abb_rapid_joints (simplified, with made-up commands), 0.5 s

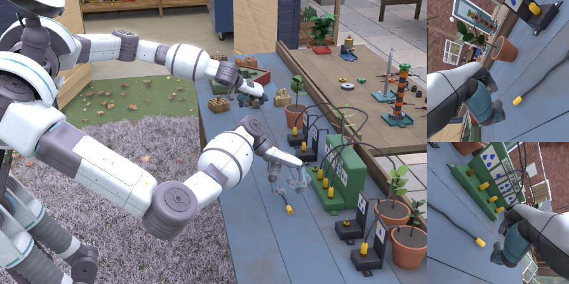R joints 77 22 -68 87 8 -93 49, 826 -96 71, 5 -47 -88, 99 -6 8, 14, tips 24 34 133, 26 82 135, 9 55 92. L joints 84 62 -77 83 29 -54 35, 825 595 85, 4 50 -86, -100 -2 -6, 14, tips 24 -34 133, 26 -82 135, 9 -54 93. Torso joints 483. Base. Camera 468 -1301 954, 8 87 -48, 99 -11 -4
T_ROB_R: MoveAbsJ [77.1,22.1,-68.3,87.4,7.6,-93.3,49.1], v10, fine, tool0;
T_ROB_R: g_MoveTo 14.3;
T_ROB_R: Set_thumb [24.1,33.7,133.3];
T_ROB_R: Set_index [25.6,82.1,135.4];
T_ROB_R: Set_middle [8.9,54.7,92.2];
T_ROB_L: MoveAbsJ [84.2,61.9,-77.2,82.7,29.1,-54.0,35.0], v10, fine, tool0;
T_ROB_L: g_MoveTo 14.3;
T_ROB_L: Set_thumb [24.3,-33.7,133.2];
T_ROB_L: Set_index [25.9,-82.4,135.4];
T_ROB_L: Set_middle [8.7,-54.4,92.7];
Set_torso [482.7];
Set_base [0.0,0.0,0.0];

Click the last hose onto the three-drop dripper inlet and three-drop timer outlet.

T_ROB_R: MoveAbsJ [76.5,20.7,-70.5,83.6,7.2,-91.6,45.9], v80, fine, tool0;
T_ROB_R: g_MoveTo 14.7;
T_ROB_R: Set_thumb [24.0,33.8,133.3];
T_ROB_R: Set_index [25.6,81.9,135.4];
T_ROB_R: Set_middle [8.9,54.8,92.4];
T_ROB_L: MoveAbsJ [82.4,59.8,-79.4,79.1,26.4,-51.4,35.9], v100, fine, tool0;
T_ROB_L: g_MoveTo 14.1;
T_ROB_L: Set_thumb [24.3,-33.1,133.2];
T_ROB_L: Set_index [25.9,-82.3,135.4];
T_ROB_L: Set_middle [8.7,-54.4,92.8];
